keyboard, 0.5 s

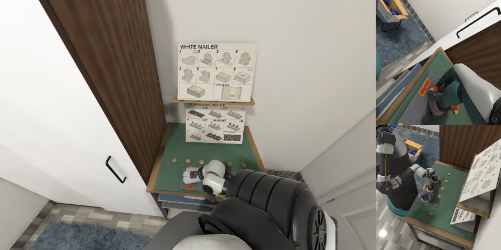R 0 704 305, -3 97 26, -100 -3 -1, 0, tips 17 37 124, 16 58 126, 5 34 87, -10 43 56, -22 42 51. Base. Head -43 42. Camera 755, -1 67 74, 100 2 0

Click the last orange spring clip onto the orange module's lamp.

> d3 f9 w1 l1 index -1 4 2 middle 1 -4 -4
